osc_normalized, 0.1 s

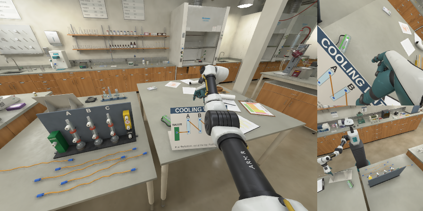R 622 -481 455, -13 -1 -99, 99 10 -13, 72, tips 15 -12 123, 15 105 124, 6 44 76, -10 40 68, -22 39 64. Base. Head -16 30. Camera 81 -30 806, 83 -24 -51, -28 -96 0

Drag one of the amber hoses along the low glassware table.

[0.000, 0.000, 0.000, 0.000, 0.000, 0.000, -0.49, 0.000, 0.000, 0.000, 0.000, 0.000, 0.000, 0.000, 0.000, 0.000, 0.000, 0.000, 0.000, 0.000, 0.000, 0.000, 0.000, 0.000, 0.000, 0.000, 0.000]
